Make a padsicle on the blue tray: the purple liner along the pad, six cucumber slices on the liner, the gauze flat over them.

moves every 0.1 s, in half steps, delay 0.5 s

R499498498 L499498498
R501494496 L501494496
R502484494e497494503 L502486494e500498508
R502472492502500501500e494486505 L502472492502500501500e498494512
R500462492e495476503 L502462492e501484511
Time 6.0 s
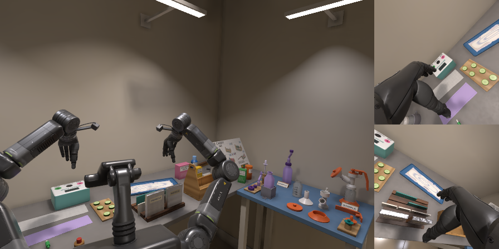C507 R480576502500600500453500589096t515488623i521606624m504606625r487607622l472604602e546581467 L378574464500600500546500411096t515512623i521394624m504394625r487393622l472396602e357569385

R500458492e496466499 L502458492e504474507
R500450494e497456495 L502450494e508466507
R501442496502500501500e494450492 L499442496502500501500e513460506
R501444498e492452493 L499446498e514462508
R499450498e494454494 L499450498e513462504
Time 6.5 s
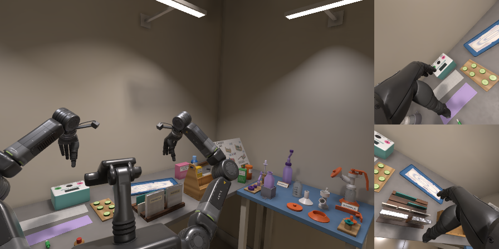C507 R480572501500600500453500589096t515488623i521606624m504606625r487607622l472604602e546578467 L378570463500600500546500411096t515512623i521394624m504394625r487393622l472396602e357567386

R499454498e496456493 L501456498e512462502
R499458498e499458491 L499458498e510464501
R501460498e498460493 L499460498e508466500
R499460498e500460494 L499462498e508466500
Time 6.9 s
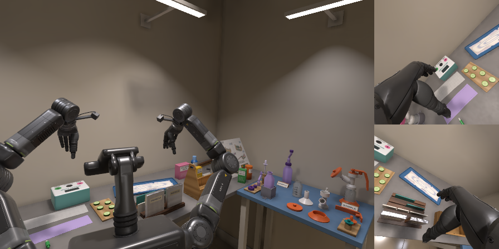C507 R480563500500600501453499589096t515488623i521606624m504606625r487607622l472604602e545571466 L379561462500600501546501411096t515512623i521394624m504394625r487393622l472396602e359561387

R499454498e498456493 L499456498e510462501
R499456498e499454491 L501456498e511460499
R501458498e499456491 L499458498e511460499
R501460498e498458493 L499460498e510464501
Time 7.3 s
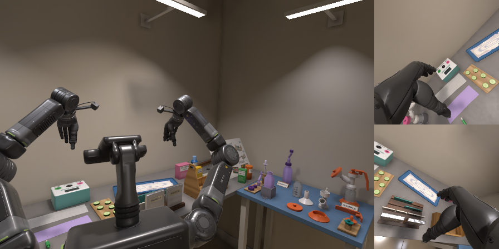C507 R480554500499600501453499589096t515488623i521606624m504606625r487607622l472604602e544562464 L379551463500600501546501411096t515512623i521394624m504394625r487393622l472396602e361554387

R498458499500500500500e495458494 L498458499500500500500e510464503
R496454499e495456494 L498456499e511462503
R499456498e495456494 L499456498e510462501
R499458498e497458495 L499458498e510464501
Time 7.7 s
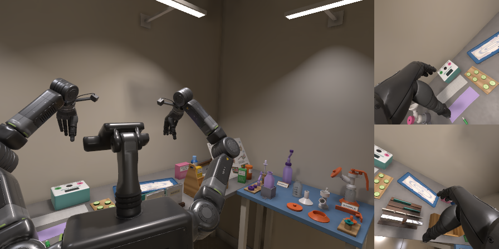C507 R480545500500600501454499589096t515488623i521606624m504606625r487607622l472604602e544551462 L379542463500600501546501411096t515512623i521394624m504394625r487393622l472396602e364544387

R499460498e497460495 L499462498e508466502
R498460499500500500500e497460495 L499462498500500500500e508466502
R499462498e497462497 L499464498e508466502
R499462498e499462498 L499462498e508466502
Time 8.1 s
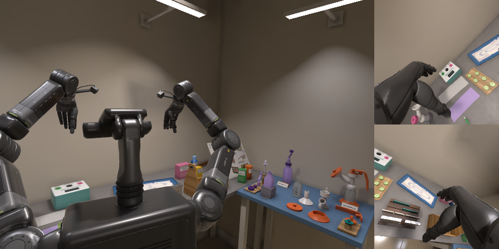C507 R480536501500600501453499589096t515488623i521606624m504606625r487607622l472604602e544542461 L379534463500600501546501411096t515512623i521394624m504394625r487393622l472396602e366536387

R499460498e499460498 L499460498500500500500e507466504
R499456498e497458497 L499458498e509462505
R499458498e497458497 L498458499e509464505
R499460498e496462499 L498462499e506468506
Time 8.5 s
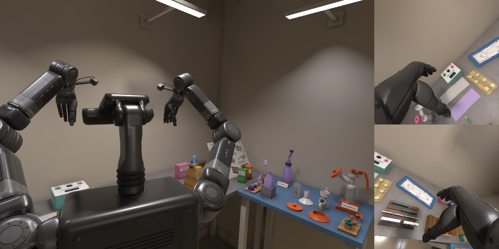C507 R480529501500600500454500589096t515488623i521606624m504606625r487607622l472604602e543535460 L378526463500600500546500411096t515512623i521394624m504394625r487393622l472396602e367530387

R498460499e496462501 L499460498500500500500e506468506
R498458499498500499500e496460501 L499458498e506466508
R499460498e498460499 L499462498e504468507
R499466498e501466502 L499468498e500474508
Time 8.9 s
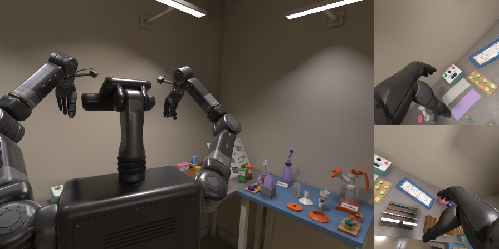C507 R480522501500600500453500589096t515488623i521606624m504606625r487607622l472604602e543528459 L378519463500600500546500411096t515512623i521394624m504394625r487393622l472396602e368524388

R499474498e503474503 L499476498e499482510
R499484498e501486502 L499482498e501492511
Re499498502 Le503502509
R501496496
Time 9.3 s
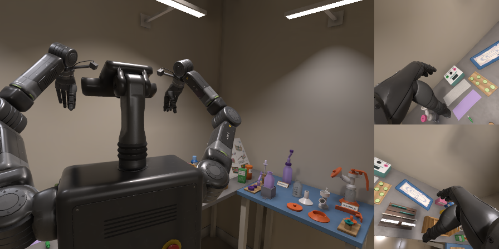C507 R480513502500600499454500589096t515488623i521606624m504606625r487607622l472604602e542519459 L378510464500600500546500411096t515512623i521394624m504394625r487393622l472396602e370516389

hold
hold
hold
L499498496
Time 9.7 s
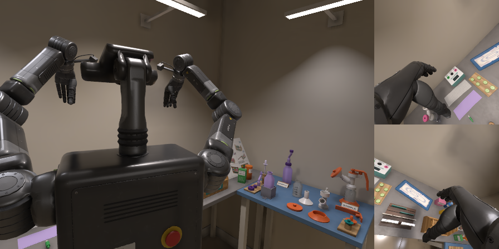C507 R479509502500600499453501589096t515488623i521606624m504606625r487607622l472604602e542515459 L378507464500600500547500411096t515512623i521394624m504394625r487393622l472396602e370514391

B501497499
B503490498
B507481496
B510471494
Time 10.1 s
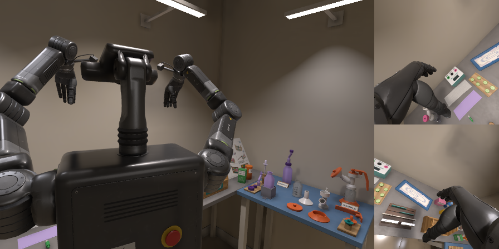C507 R480509502500600499454501589096t515488623i521606624m504606625r487607622l472604602e543515459 L378506464500600500546500411096t515512623i521394624m504394625r487393622l472396602e370514391

B513463491
B514456490
B516451488
B518446488
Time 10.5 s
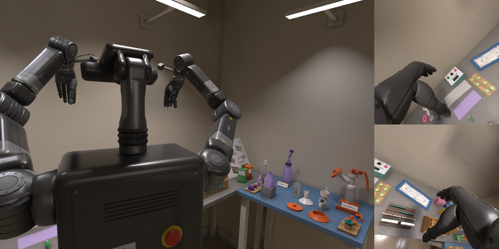C507 R480509502500600500454500589096t515488623i521606624m504606625r487607622l472604602e544515460 L379507465500600500546500411096t515512623i521394624m504394625r487393622l472396602e371514393

B520442486
B520439486
B520438486
B520438486
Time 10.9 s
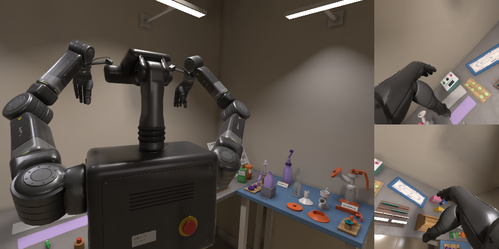C507 R497509516500600499456501590096t515488623i521606624m504606625r487607622l472604602e561515473 L395507481500600500544500410096t515512623i521394624m504394625r487393622l472396602e387514411

B520439486
B519443487
B518447488
B516453489
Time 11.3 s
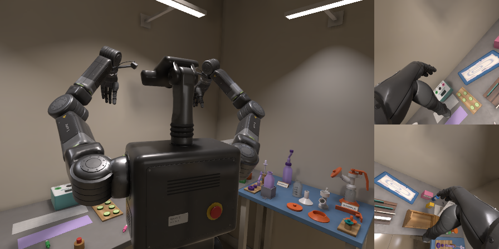C507 R521509533500600499460501592096t515488623i521606624m504606625r487607622l472604602e584515488 L417507502500600500540500408096t515512623i521394624m504394625r487393622l472396602e407514433

B514459490
B511466492
B509474494
B506482496
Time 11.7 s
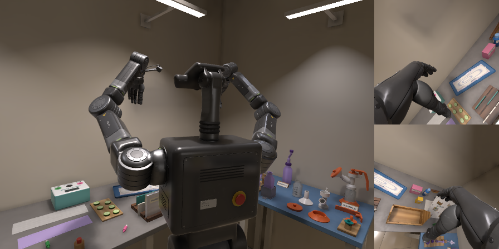C507 R548509550500600499463501593096t515488623i521606624m504606625r487607622l472604602e607515502 L442506523499600500537500407096t515512623i521394624m504394625r487393622l472396602e428514453

B503491498
B503494496
B509487490
B517474480
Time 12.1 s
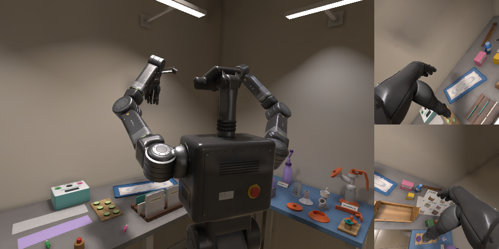C507 R564509560500600499466501594096t515488623i521606624m504606625r487607622l472604602e621515510 L458507536500600500534500406096t515512623i521394624m504394625r487393622l472396602e440514466

B524461472
B529453466
B532447462
B533447461
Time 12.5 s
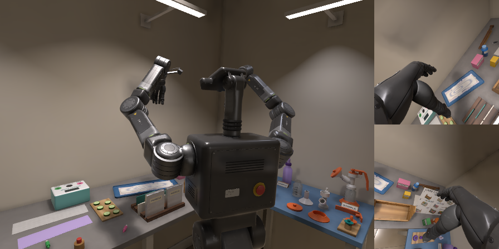C507 R568509562500600499467501594096t515488623i521606624m504606625r487607622l472604602e624515511 L462506539500600500533500406096t515512623i521394624m504394625r487393622l472396602e443515468

B531450463
L484494483501500498500 B527457468
L486496485 B520467475
B513479484
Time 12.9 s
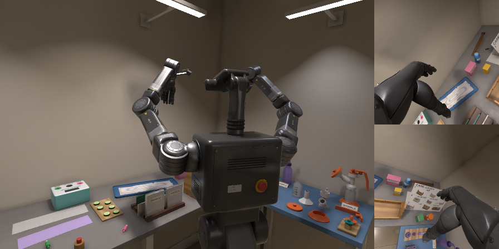C507 R588508572500600500474500596096t515488623i521606624m504606625r487607622l472604602e641516517 L480506557500600500526500404096t515512623i521394624m504394625r487393622l472396602e458514489

B505491493
hold
hold
hold
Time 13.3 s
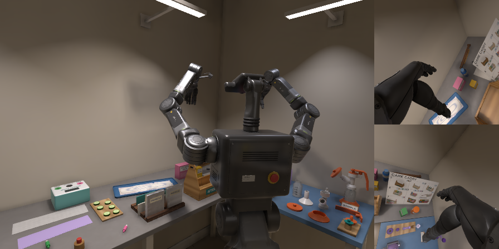C507 R624509587499600499485501599096t515488623i521606624m504606625r487607622l472604602e670515526 L515507584500600499515500401096t515512623i521394624m504394625r487393622l472396602e484514519

L507500504
hold
hold
hold
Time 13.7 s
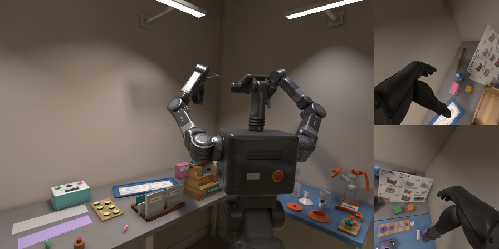C507 R629509587500600500487500599096t515488623i521606624m504606625r487607622l472604602e673515526 L520506587500600500513500401096t515512623i521394624m504394625r487393622l472396602e486515522

hold
hold
hold
hold
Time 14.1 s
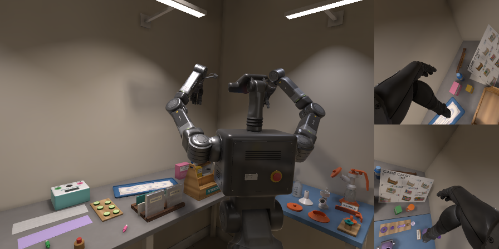C507 R628509588500600499487501599096t515488623i521606624m504606625r487607622l472604602e673515526 L520507587500600500513500401096t515512623i521394624m504394625r487393622l472396602e488514522

Li501500500r500508501l500501501
Li502500500m501500500r500538496l502520507
R499498498 Li502500500m502500500r502562471l505552498
Lr502552451l507562471
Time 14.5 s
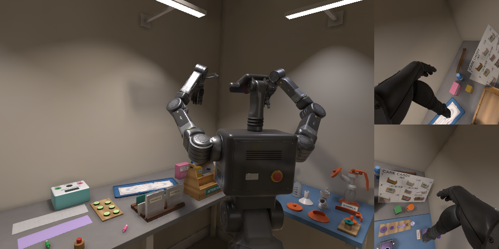C507 R629509588500600500487500599096t515488623i521606624m504606625r487607622l472604602e673515526 L520506587500600500513500401096t515512623i521394624m504394625r487393622l472396602e487514522

Lr503524452l505539452
Ll502512463
Ll500499484
hold
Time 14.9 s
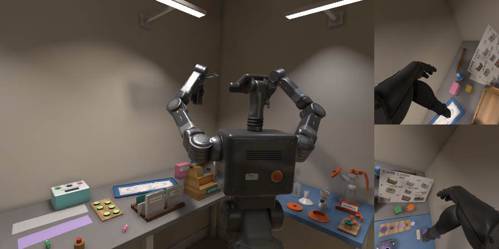C507 R629509588500600499487501599096t515488623i521606624m504606625r487607622l472604602e673515526 L520507588500600500513500401096t515512623i523395624m505394625r487421621l473409608e488514522

L493502496t500495501i500509501m500506500r500500499l500500498
L483508493502498501500t500489501i500514501m500511500e478502491
L464520489504494501500t500489501i501513500m500512500e450506479
L438534483508490502500t500487500i501511500m500512500e420510461
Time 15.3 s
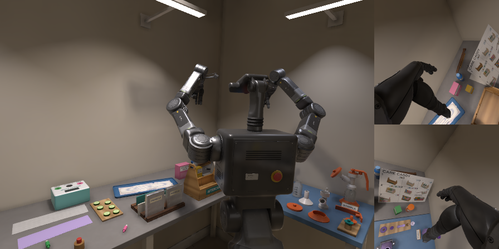C507 R629509588500600499487501599096t515488623i521606624m504606625r487607622l472604602e673515526 L520507587500600500513500401096t515512623i523394624m506394625r490460569l479462565e487514522

L419548477510486501500t500488500i500512500m500512500e405522454
L408556474510484501500t500488500i500513500m500512500e404540452
L406560473510484501500t500488500i500512500m500512500
L408560472511484503500t500489500i500512500m500512500
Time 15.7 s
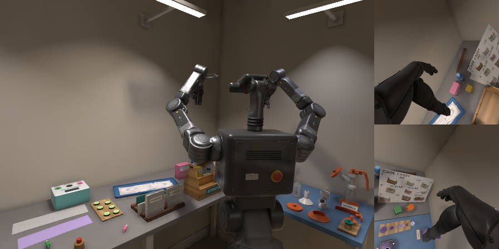C507 R629509588500600499487501599096t515488623i521606624m504606625r487607622l472604602e673515526 L519508587500600500513500401090t515507624i523404626m506400625r490460566l478461560e486515522

L411558469511484503500t500490500i500505500m500512500
L412558461511484503500t500491500i500504500m500505500
L414560453510482503500t500497500m500504500
L418560446511482503500t500497500
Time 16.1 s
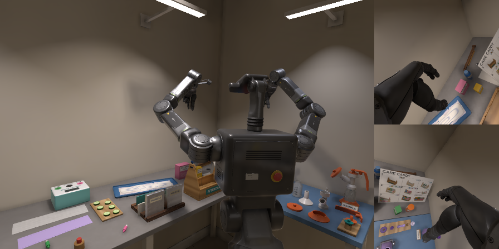C507 R629509588500600499487500599096t515488623i521606624m504606625r487607622l472604602e673515526 L503518583498600507523507403055t515489624i524422625m506417625r490460566l478461560e464522511

L424558441508478500500t500496499i500503499m500504499r500500499l501499499e446538417
L426558434501472498500t500499500i500501500m500501500r500501500
L432556427495468494500r500500501
L439554425494466492500t500501500i500499500
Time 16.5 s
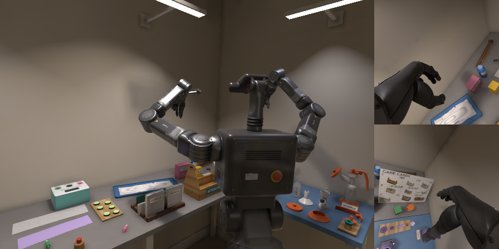C507 R629509588500600499487501599096t515488623i521606624m504606625r487607622l472604602e673515526 L484531577494599515534516407033t515477624i524430625m506429625r490460566l478461560e449534499

L445550419494464492500
L451550414494466494500
L453548408494466494500r500500499
L455548407494468494500
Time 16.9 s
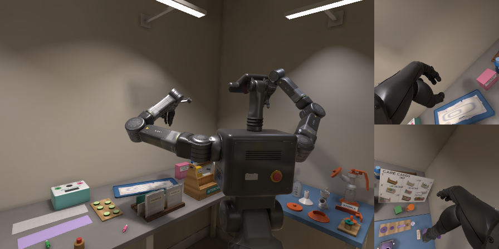C507 R628509588500600499487500599096t515488623i521606624m504606625r487607622l472604602e673515526 L468543565492598518549519415028t515475624i524432625m506432625r490460566l479461559e439541482

L458546406496468493500
L460548406496468493500
L459546408494466494500
L457546407494466494500
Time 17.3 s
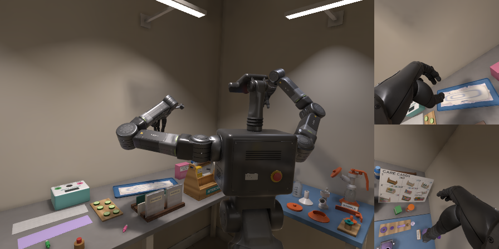C507 R628509588500600499487501599096t515488623i521606624m504606625r487607622l472604602e673515526 L457554549493599512569514429029t515476624i524431625m506432625r490460567l479460559e435546467

L457548407494466494500
L457548407496468493500
L454550411494468492500
L451552414494466492500e531506413
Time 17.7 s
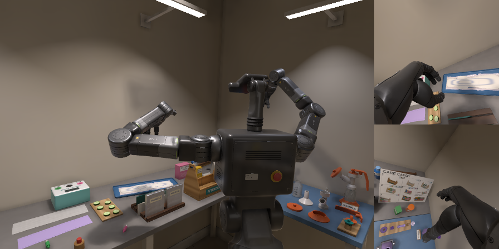C507 R628509588500600499487501599096t515488623i521606624m504606625r487607622l472604602e673515526 L449563532495599509582509444029t515475624i524431625m506432625r490460566l479460559e434548452

L447556419494466494500
L444560424495464494500
L439564431495464494500
L437566439497464497500
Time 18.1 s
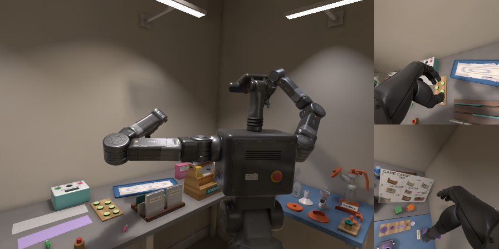C507 R628509588500600499487500599096t515488623i521606624m504606625r487607622l472604602e673515526 L440573514499600505593503464029t515475624i524431625m506432625r490460566l479460559e437549432

L433570444498462499500
L431572452498460501500e508498488
L429572459497462503500e498504499
L427574465499462504500
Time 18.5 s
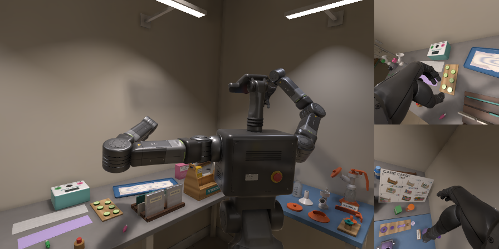C507 R628509587500600500487500599096t515488623i521606624m504606625r487607622l472604602e673515526 L430584497503600501599497487029t515475624i524431625m506432625r490460566l479460559e443549416

L425574473499462504500
L425580477499462504500
L424578481499464504500
L422576480499462504500
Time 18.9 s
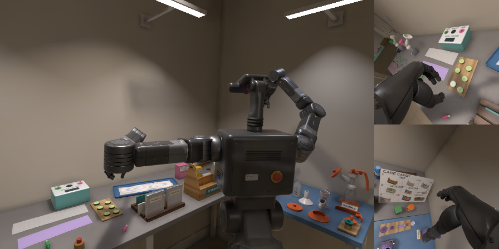C507 R628509587500600500487500599096t515488623i521606624m504606625r487607622l472604602e673515526 L416599485505600501599495514029t515475624i524431625m506432625r490460566l479460559e447548409

L426574482499464504500
L432568483499466504500e474516559
L446554486499474504500
L463536491499482502500
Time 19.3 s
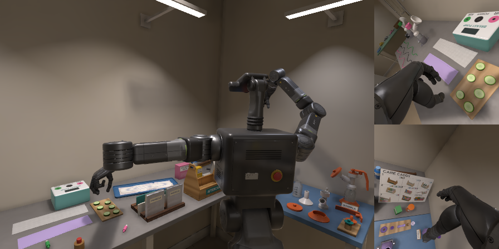C507 R628509587500600500487500599096t515488623i521606624m504606625r487607622l472604602e673515526 L399617478503600501591497542029t515475624i524431625m506432625r490460566l479460559e443549416

L481518494499490502500
hold
hold
L502496501500500500500
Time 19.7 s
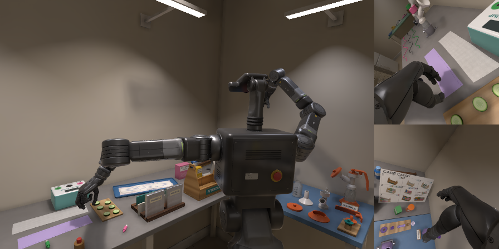C507 R628509587500600500487500599096t515488623i521606624m504606625r487607622l472604602e673515526 L384632474501600500578499563029t515475624i524431625m506432625r490460566l479460559e438551428

hold
hold
hold
hold
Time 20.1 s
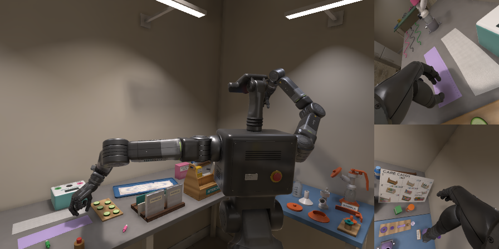C507 R628509587500600500487500599096t515488623i521606624m504606625r487607622l472604602e673515526 L380636473500600500573500568029t515475624i524431625m506432625r490460566l479460559e437552431

L504496501
L505496504
hold
hold
hold
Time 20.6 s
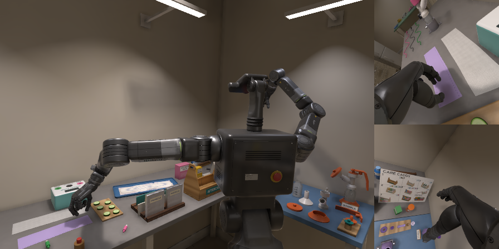C507 R628509587500600500487500599096t515488623i521606624m504606625r487607622l472604602e673515526 L380636473500600500573500568029t515475624i524431625m506432625r490460566l479460559e437552431

L504506501
L505516504
L507526504
L505532506500498500500
